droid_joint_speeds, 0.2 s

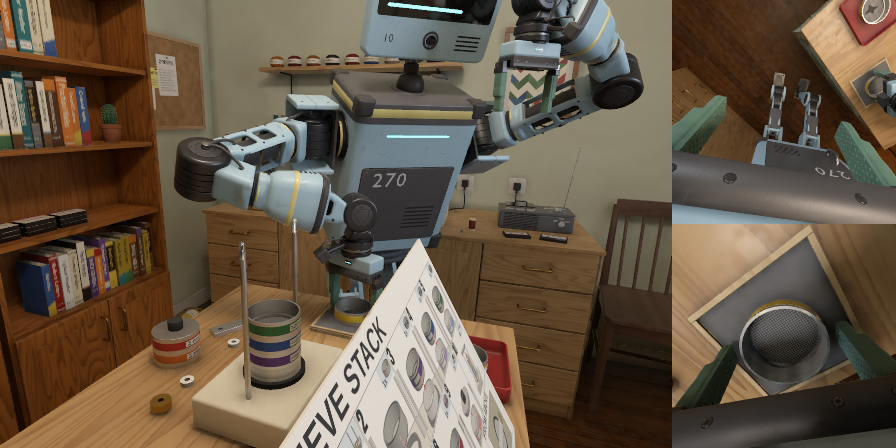R joints 100 55 -107 135 -115 77 -37, 319 -219 36, 1 -1 -100, -86 -51 0, 99. L joints 137 32 -66 109 126 -115 90, 339 136 456, 0 0 -100, 0 -100 0, 110. Torso joints 446. Base. Camera 1064 -498 421, -92 29 -25, 30 95 2

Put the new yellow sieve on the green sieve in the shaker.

[0.00, -0.01, 0.00, -0.01, 0.00, 0.00, 0.00, 0.38, 0.00, 0.00, 0.00, 0.00, 0.00, 0.00, 0.00, 0.00, 0.000, 0.000, 0.000, 0.00]
